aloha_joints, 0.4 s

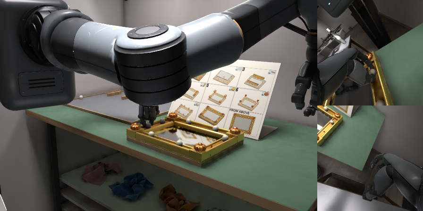R joints 4 82 13 100 84 -96 5, 454 -524 228, -43 -3 -90, 90 8 -43, 28, tips 17 16 108, 27 77 109, 6 44 74, -13 40 66. L joints 52 39 -53 97 103 -99 -91, 450 63 53, -1 0 -100, 92 40 -1, 5, tips 17 -32 123, 25 -61 124, 6 -45 63, -13 -42 57. Torso joints 631. Base. Camera -112 -860 393, 53 81 -25, 84 -55 1
[0.912, 0.681, -0.932, 1.701, 1.792, -1.735, -1.589, 0.05, 0.017, -0.032, 0.123, 0.025, -0.061, 0.124, 0.006, -0.045, 0.063, -0.013, -0.042, 0.057, 0.074, 1.439, 0.224, 1.750, 1.474, -1.683, 0.093, 0.29, 0.017, 0.016, 0.108, 0.027, 0.077, 0.109, 0.006, 0.044, 0.074, -0.013, 0.040, 0.066, 0.631, 0.000, 0.000, 0.000]

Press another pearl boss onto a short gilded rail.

[0.909, 0.676, -0.937, 1.693, 1.786, -1.730, -1.597, 0.00, 0.021, -0.056, 0.114, 0.023, -0.037, 0.113, 0.006, -0.045, 0.064, -0.013, -0.042, 0.057, 0.079, 1.439, 0.218, 1.748, 1.474, -1.683, 0.093, 0.30, 0.018, 0.015, 0.107, 0.027, 0.077, 0.109, 0.006, 0.044, 0.074, -0.013, 0.040, 0.067, 0.631, 0.000, 0.000, 0.000]
